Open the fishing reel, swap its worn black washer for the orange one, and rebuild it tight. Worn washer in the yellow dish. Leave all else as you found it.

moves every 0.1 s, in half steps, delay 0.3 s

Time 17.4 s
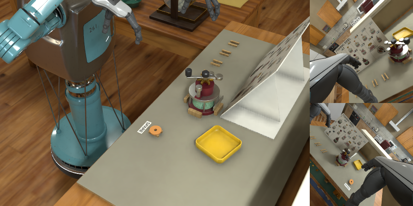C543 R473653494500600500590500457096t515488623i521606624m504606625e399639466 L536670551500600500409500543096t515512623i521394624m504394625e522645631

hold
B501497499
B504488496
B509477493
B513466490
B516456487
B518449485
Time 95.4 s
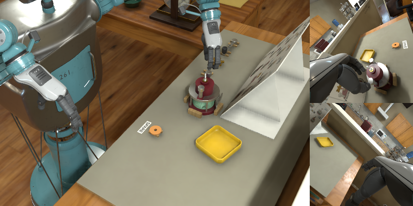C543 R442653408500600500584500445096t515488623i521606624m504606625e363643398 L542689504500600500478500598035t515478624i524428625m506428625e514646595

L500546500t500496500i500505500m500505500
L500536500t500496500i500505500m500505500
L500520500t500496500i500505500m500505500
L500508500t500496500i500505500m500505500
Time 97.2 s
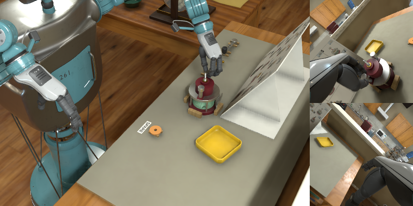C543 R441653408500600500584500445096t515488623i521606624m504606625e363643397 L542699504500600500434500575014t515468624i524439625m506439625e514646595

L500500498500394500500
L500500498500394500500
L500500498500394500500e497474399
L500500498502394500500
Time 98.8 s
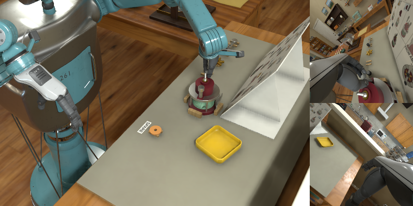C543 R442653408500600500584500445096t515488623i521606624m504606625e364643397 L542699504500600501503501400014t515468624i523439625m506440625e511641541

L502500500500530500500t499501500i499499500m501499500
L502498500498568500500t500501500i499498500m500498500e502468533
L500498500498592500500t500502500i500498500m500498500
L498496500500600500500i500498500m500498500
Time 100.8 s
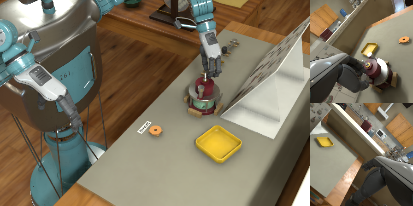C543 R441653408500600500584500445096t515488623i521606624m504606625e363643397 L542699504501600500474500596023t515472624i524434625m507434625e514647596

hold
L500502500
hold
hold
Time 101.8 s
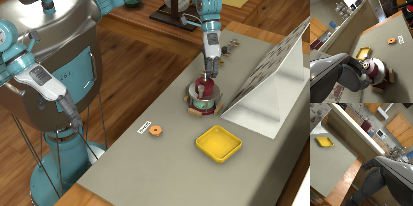C543 R442653408500600500584500445096t515488623i521606624m504606625e364643397 L542699504500600500483500599017t515470624i524438625m507437625e515650595

L500500502500456500500t502485496i498506498m499506497
L500500502500430500500t502480493i498509497m499509496
L500500500500414500500t502482494
L500500498500406500500t502482494i499511497m500509497
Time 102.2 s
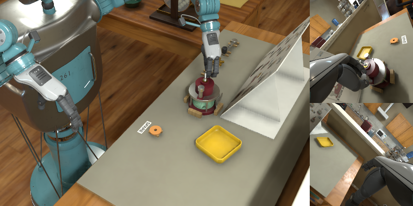C543 R442653408500600500584500445096t515488623i521606624m504606625e364643397 L542699504500600500468500595015t515468624i524438625m507439625e514648596

L500500498500402500500
L500500498500400500500
L500500498500398500500m499509496e509468418
L500500498500398500500
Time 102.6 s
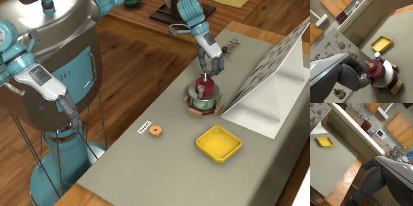C543 R442653408500600500584500445096t515488623i521606624m504606625e364643397 L542699504500600500417500555013t515467624i524439626m507439625e514643591

L500500498500398500500e500474403
L502500498502398500500
L502500498502398500500
L500500498500398500500e493506410
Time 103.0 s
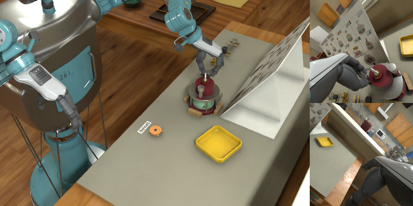C543 R441653408500600500584500445096t515488623i521606624m504606625e363643397 L542699504500600499401500485013t515468624i525440626m506439625e516637573

L500500500500398500500e485498413
L500502500500398502500e478492421
L500500500500400502500e480502423
L500500500500400500500
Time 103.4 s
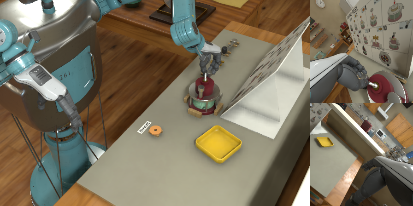C543 R442653408500600500584500445096t515488623i521606624m504606625e363643397 L542699504501600500437500422013t514468624i524440626m506440625e514637554

L500500498500426500500
L500500500500466500500
L500500500500492500500
hold
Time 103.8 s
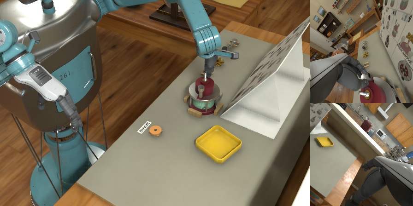C543 R442653408500600500584500445096t515488623i521606624m504606625e363643397 L543699504500600500499500400013t514468624i525440626m506439625e511640542

hold
Lt503482494m500508497
L500500500500502500500t502491498i499504499m500504499
L500500500500510500500t500501500i500499500m499500500
L500500500500544500500m500499500
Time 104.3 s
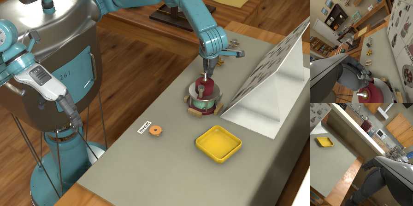C543 R442653408500600500584500445096t515488623i521606624m504606625e363643397 L543699504500600500503500400013t514468624i525440626m506439625e511641541

L500498500500580500500t500501500i500499500m500498500e503466543
L500496500500598500500t500502500i500498500m500498500
L498496500500602500500t500503500i500497500m500497500e503464567
L498498500500602502500t500504500i500497500
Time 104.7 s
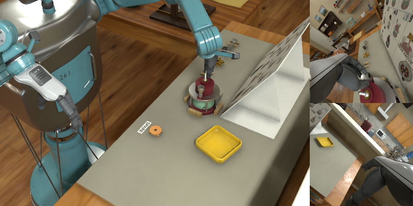C543 R442653408500600500584500445096t515488623i521606624m504606625e363643397 L543699504500600500473500404017t515470624i525438626m506438626e512637545

L500498502500600502500t500502500i500496500
L500498502498600500500i499498500m501499500e506492592
L500498502498602500500
L498498500500602500500e502510597
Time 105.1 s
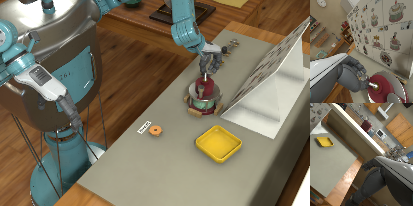C543 R442653408500600500584500445096t515488623i521606624m504606625e363643397 L542698504500600501415500448024t515473624i525435626m506435626e513632561

L500502500500600502500m500499500
L502502502500600502500
L502504502500600500500e496536580
L502504502500596500500
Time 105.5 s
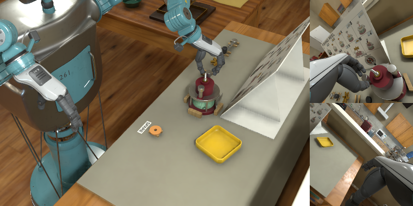C543 R442653408500600500584500445096t515488623i521606624m504606625e363643397 L542698504500600501402500520025t515473624i524434626m506434626e513634581

L502502500498590502500
L504502501498586502500
L504502501500584502500e511548511
Re500500500 L502502500500572500500e514554498
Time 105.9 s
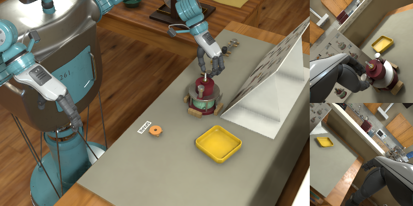C543 R442653408500600500584500445096t515488623i521606624m504606625e363643397 L542698504501600501439500579025t515473624i524434626m506433626e512641594

L502504500498542500500
hold
hold
hold
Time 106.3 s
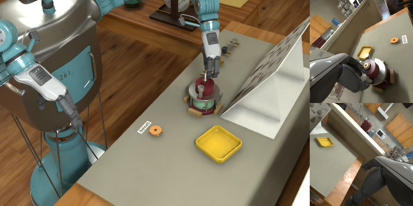C543 R442653408500600500584500445096t515488623i521606624m504606625e363643397 L543699504501600500482501598025t515473624i524434626m506433626e515650596

hold
Lt500495500i500505500m500505500
L500500500i500506500
L500500500502498500500t500495500i500506500m500506500
Lt501500500i500504500m500506500
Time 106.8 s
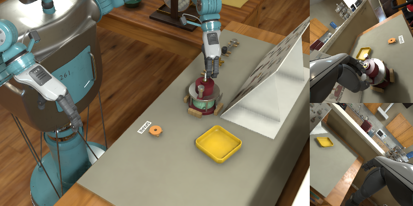C543 R442653408500600500584500445096t515488623i521606624m504606625e363643397 L543699504501600499483501599023t515472624i524435626m506434626e515651596

L500500500500494500500t501498499i500503499m500501499
L500500502500486500500t501491498i499506498m500504498
L500500502500458500500t502482495i499508497m500506496
L500500502500428500500t502479493i498510496m499509496
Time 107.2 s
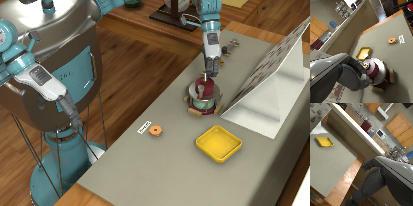C543 R442653408500600500584500445096t515488623i521606624m504606625e363643397 L543699504500600500481500598017t515471625i524439626m506439626e515650595

L500500500500412500500i498511496
L500500500500406500500i497512496m499510496
L500500498500404500500e506466452
L500500498500400500500
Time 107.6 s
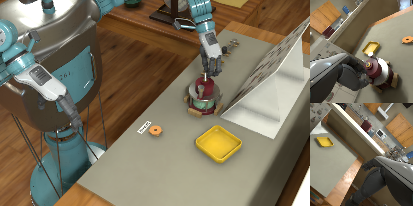C543 R441653408500600500584500445096t515488623i521606624m504606625e363643397 L542699504500600501441500580013t514467624i524440626m506439625e514647595

L500500500500398500500e507464416
L500500500498398500500
L500500500500398500500
L500500500500400500500e499488401
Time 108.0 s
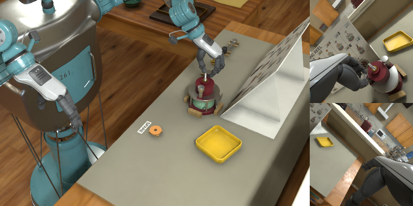C543 R442653408500600500584500445096t515488623i521606624m504606625e363643397 L542699504500600501402500521013t514468624i524440626m506440625e515640582

L500500498500400500500
L500500500500400500500e491500410
L500500500502400500500e483494413
L500500500502400500500e477490416
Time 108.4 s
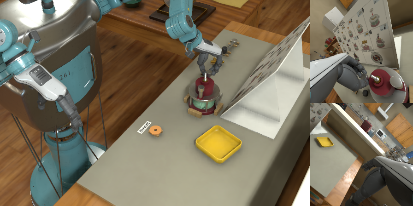C543 R442653408500600500584500445096t515488623i521606624m504606625e363643397 L542699504500600500413500450013t514468624i524440626m506440625e515637563

L500500500500400498500
L500500500500400498500e484518435
L500500500500426500500
Re498498502 L500498498500466500500e491504477
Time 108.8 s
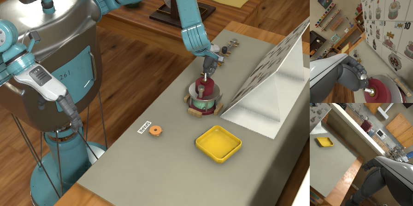C543 R442653408500600500584500445096t515488623i521606624m504606625e363643397 L543699504500600500470500405013t514468624i524440626m506440625e512637546

hold
hold
Lt504482494i498511496m500508496
L500500500t502491497i499505498m500504498
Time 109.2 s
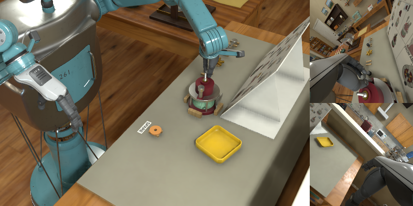C543 R442654408500600500584500445096t515488623i521606624m504606625e363643398 L543699504500600501503501400013t514468624i524440626m506440625e510639540

L500500500500510500500t499500500i500499500m500501500
L500498500500544500500t500501500m500499500
L500496500498580500500t500502500i500499500m500498500
L500496500498598500500t500502500i500498500m500498500e502458561
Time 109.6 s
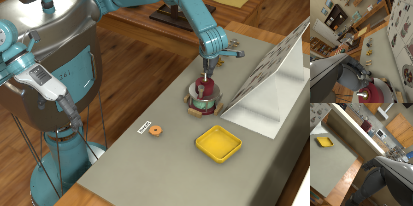C543 R442653408500600500584500445096t515488623i521606624m504606625e363642398 L543699504500600500500500400015t514469624i524439626m506439625e510639540

L500496500500602500500t500503500i500497500m500497500
L500496500500602500500t500503500i500497500m500497500
L500496502500602500500t500502500i500496500e505480583
L500498502500600500500i500498500
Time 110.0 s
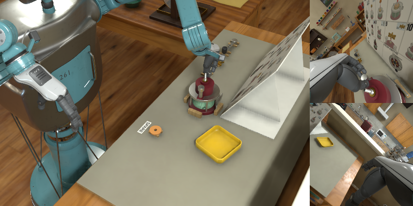C543 R442653408500600500584500445096t515488623i521606624m504606625e363643398 L543698504500600500439500420020t514471624i524436626m506437626e511631552

L498500502500600500500t501500500
L498500500500602500500e505516600
L500502502500602502500e507538602
L500502502500600502500
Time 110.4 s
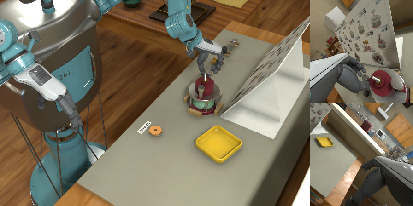C543 R441653408500600500584500445096t515488623i521606624m504606625e363643398 L542698504500600501401500483024t514473624i524433626m506434626e512630570

L502504502500600502500
L502502502498596500500m501499499
L502504502498590502500
L504504501500586502500m501500500
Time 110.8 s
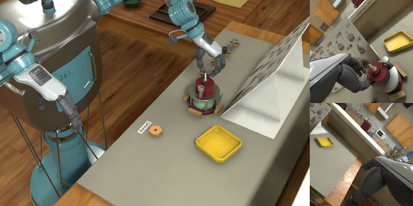C543 R442653408500600500584500445096t515488623i521606624m504606625e363643398 L542698504500600501416500554024t515473624i524433626m506434626e513638589

L504504501500584502500
Re498500500 L502502500498572500500e512544500
L502500500498542500500
Li500500499
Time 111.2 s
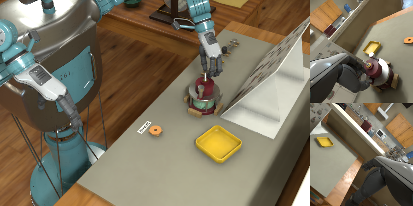C543 R442653408500600500584500445096t515488623i521606624m504606625e363643398 L542699504500600501465499594025t515473624i524433626m507434625e513646596

hold
hold
hold
Lt500496500i500503500m500505500
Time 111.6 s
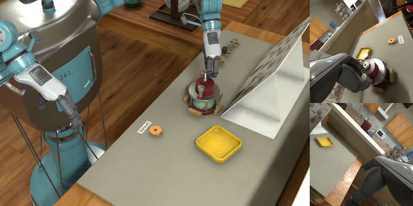C543 R442653408500600500584500445096t515488623i521606624m504606625e363643398 L543699504500600500483500599024t515473624i524434625m507434625e514650595

Lt500495500
L500500500500498500500i500504500m500505500
Lt500496500i500504500m500501500
L500500500500494500500t500501500
L500502500500484500500t500499500i500499500m499502499
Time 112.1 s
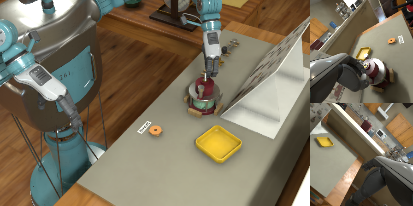C543 R442653408500600500584500445096t515488623i521606624m504606625e363643398 L543699504500600500483500599018t515470624i524437625m507438626e514650595

L500502500500458500500t501492498i499502499m499505498
L500500502502430500500t502485495i498505498m499508497
L498498500500414500500i499506498
L498498498500410500500t502485495i499508498m500508497
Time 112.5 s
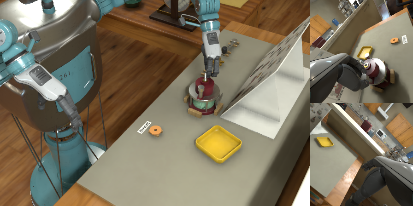C543 R442653408500600500584500445096t515488623i521606624m504606625e363643398 L543699504500600500468500595016t515469624i524437625m506439625e514649596

L498498498500406500500t502483495i499509498m500508497e506468454
L498498498500402500500t502483494i498509497m500509496
L500498498500400498500e507464416
L500498498500398500500
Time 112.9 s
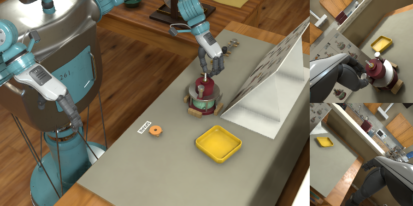C543 R442653408500600500584500445096t515488623i521606624m504606625e363643398 L542699505499600501418499557014t515467624i524438625m506440625e514643591

L500498498500398500500e501474401
L500498498500398500500
L500498498502398500500
L500498498502398500500e494506406
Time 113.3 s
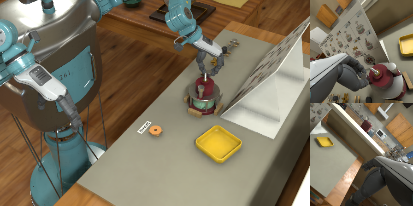C543 R442653408500600500584500445096t515488623i521606624m504606625e363643398 L542699504500600500401499487014t514468624i524439625m506440625e515637574

L500498498502398500500e485498413
L500498498500398500500e482500421
L502498498500398500500e480504425
L502498498500398500500t504481494m500508497
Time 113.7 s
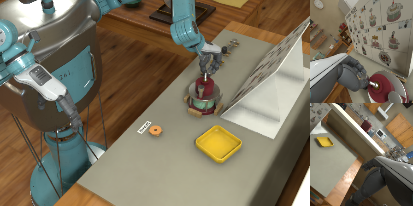C543 R442653408500600500584500445096t515488623i521606624m504606625e363642398 L542699504500600500435500424013t514468624i524439625m506440625e514636555

L500498498500420500500e492520453
L500498500500460502500
hold
hold
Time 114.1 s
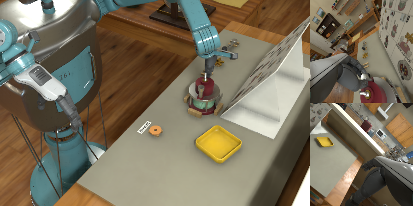C543 R442653408500600500584500445096t515488623i521606624m504606625e363643398 L542699504500600500498500400013t513468624i524439625m507440625e511639542

L500498500500502500500t504486496i499506498m499506497
L500498498500510500500t501495499i500502499m500502499
L500498500500544500500t500501500i500499500m500499500
L500496500498580502500t500501500i500499500
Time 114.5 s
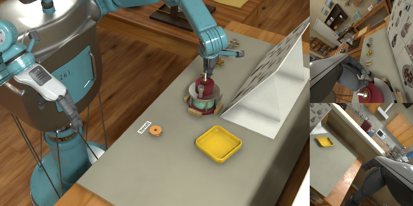C543 R442653408500600500584500445096t515488623i521606624m504606625e363643398 L542699504500600501503501400014t514468624i524439625m507440625e511640541

L500496500498600502500t500502500i500498500m500498500e503458557
L498496500500602502500t500502500i500498500m500498500
L498496500500602500500t500502500i500498500m500498500
L500496500500602500500i499500500
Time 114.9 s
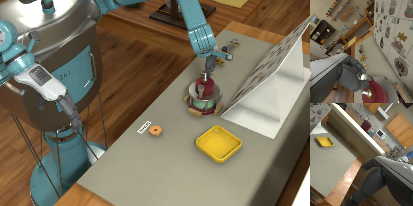C543 R442653408500600500584500445096t515488623i521606624m504606625e363643398 L543698504500600500455500411018t514470624i524437625m506438626e511634549

L500498502500600500500i500501500e505490589
L498500502500600502500i500500501m500498500
L498500500500602502500t501501500
L500500500500602500500i500498500e501524599
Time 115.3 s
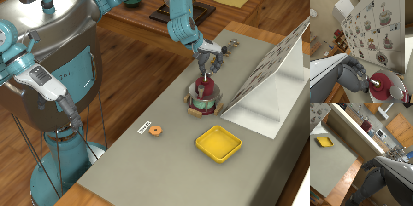C543 R442653408500600500584500445096t515488623i521606624m504606625e363643398 L543698504501600500406501465021t514472624i523436625m506436626e512630566

L502502502500600500500
L500504502500600502500
L502504502500596502500e495536566
L504504502498590502500
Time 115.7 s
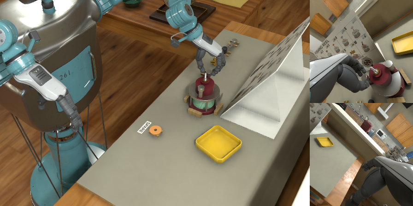C543 R442653408500600500584500445096t515488623i521606624m504606625e363643398 L542698504501600501407500538023t514473624i524435625m506434626e513635585

L502502500498586502500
L502502500500584500500e513554512
L502502500500572500500e516556500
L502504500498542502500
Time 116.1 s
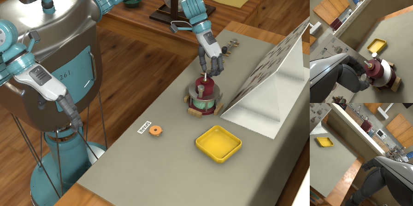C543 R442653408500600500584500445096t515488623i521606624m504606625e363643398 L542698504500600500452500588024t514473624i524434625m506434626e512643596

hold
L500498500
hold
hold
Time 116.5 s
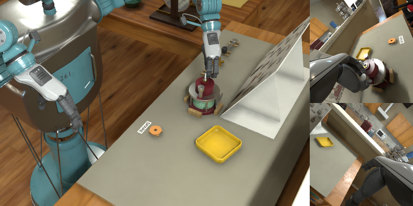C543 R442653408500600500584500445096t515488623i521606624m504606625e363643398 L543699504500600499483501599024t514473624i524434625m506434626e515650595

Lt501498500m500502499
L500500500502498498500t501495500i500504500m500506499
Lm500505500
L500500500500498500500t500496500m500504500
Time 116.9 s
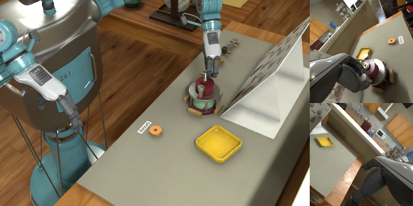C543 R442653408500600500584500445096t515488623i521606624m504606625e363643398 L542699504500600499483501599023t515473624i524434625m506434625e515650595

L500500500500494500500t500501500i500504500m500499500
L500500500500486500500i500504500
L500502500500458500500t500496499i500501500m500503499
L500502502500430500500t501488497i499502499m500506498
